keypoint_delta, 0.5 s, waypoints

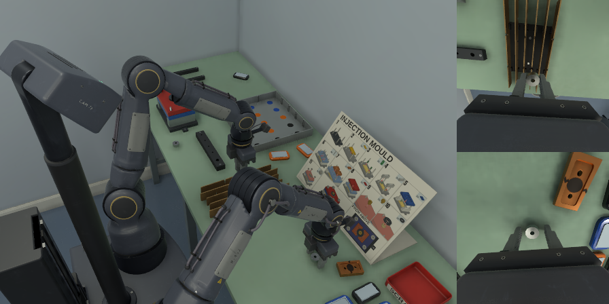R 268 1043 662, 0 100 0, 41 0 -91, 48. L 39 896 899, 0 100 0, 42 0 -91, 27. Base. Camera 1058, 0 67 74, 100 0 0

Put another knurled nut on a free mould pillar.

R499500500518499464485499537 L500500500490500524512500476 B500499500
